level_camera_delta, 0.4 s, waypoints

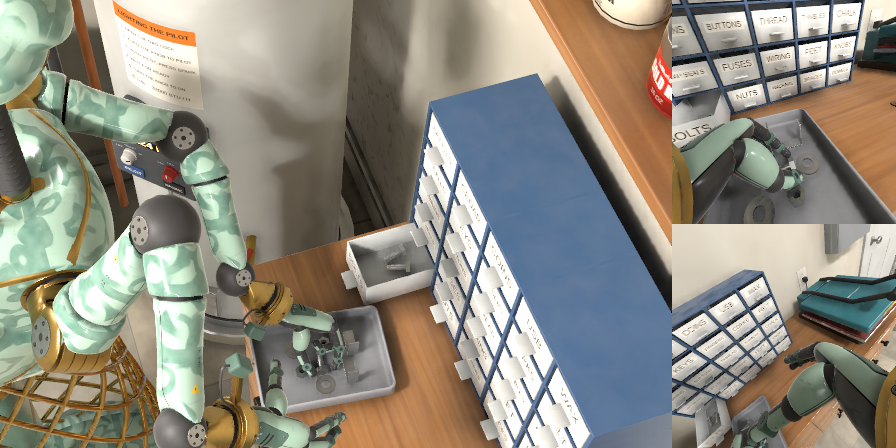R 2 1239 522, 29 52 80, 76 39 -53, 81, tips 13 -10 103, 18 89 104, 3 90 105. L 27 1536 691, 19 81 -56, -95 0 -32, 12, tips 13 -22 105, 13 -56 106, 5 -37 62. Camera 1552, 3 85 52, 100 -3 0

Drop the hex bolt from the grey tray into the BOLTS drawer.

R501500500 L500501500500500500491t499494500i500506500m500500500
